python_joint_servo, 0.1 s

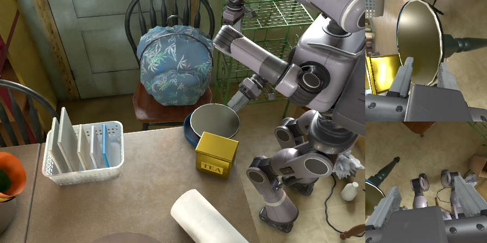R joints 102 0 -80 70 -82 103 -109, 448 27 991, 0 0 -100, 0 -100 0, 94. L joints 107 5 -133 131 88 -101 102, 290 239 822, 27 77 -58, -19 -55 -81, 44. Torso joints 286. Camera -113 1125 1823, 40 -53 -75, -80 -60 -1
right.servo_j([1.779, 0.003, -1.399, 1.216, -1.431, 1.802, -1.894])
right.gripper.move(0.094)
left.servo_j([1.869, 0.083, -2.324, 2.285, 1.533, -1.762, 1.778])
left.gripper.move(0.044)
torso.move(0.286)

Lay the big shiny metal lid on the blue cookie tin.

left.servo_j([1.889, 0.133, -2.364, 2.309, 1.486, -1.745, 1.751])
